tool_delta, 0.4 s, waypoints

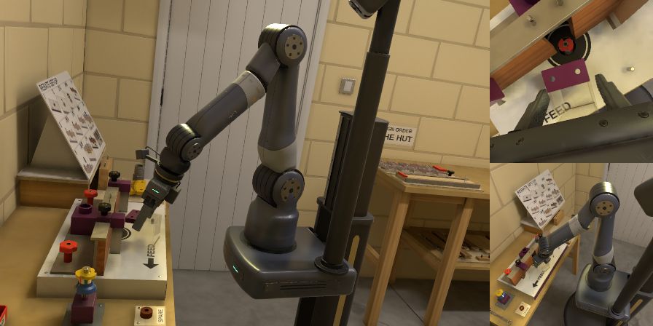R -185 446 999, -36 93 5, 11 -1 99, 71. Base. Camera 542, 4 26 96, 99 -15 0

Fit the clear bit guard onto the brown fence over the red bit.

R502502501500510500500
